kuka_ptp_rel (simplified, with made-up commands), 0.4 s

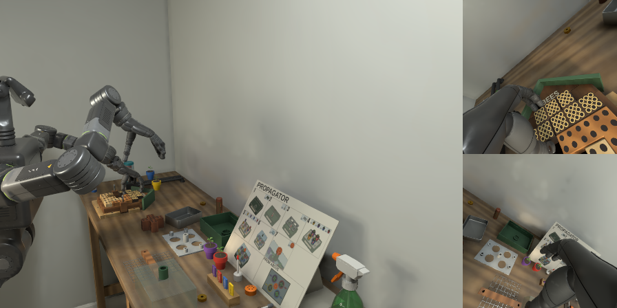R joints 110 40 -66 109 -99 102 -120, 437 -138 379, 0 0 -100, 99 10 0, 96, tips 15 -12 123, 21 106 124, 4 106 125, -13 107 122, -28 104 102. L joints 64 91 -79 115 53 -47 52, 409 460 57, 0 1 -100, -98 -21 0, 62, tips 14 -7 125, 24 -85 125, 7 -84 126, -10 -43 56, -22 -42 51. Torso joints 311. Base. Camera 364 -1448 713, 27 93 -25, 96 -28 -1

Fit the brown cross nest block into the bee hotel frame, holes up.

R: PTP_REL {A1 -0.02, A2 0.10, A3 0.03, A4 0.06, A5 0.03, A6 -0.02, A7 -0.03}
L: PTP_REL {A1 2.76, A2 1.64, A3 4.14, A4 1.80, A5 5.92, A6 -5.20, A7 -4.24}
L: GRIP(64.1)
L: SET_thumb({thumb_x 1.0, thumb_y -0.1, thumb_z 0.0})
L: SET_middle({middle_x -0.6, middle_y 0.1, middle_z 0.0})
L: SET_ring({ring_x 0.3, ring_y 0.9, ring_z 3.9})
L: SET_little({little_x -0.6, little_y 0.0, little_z 3.4})
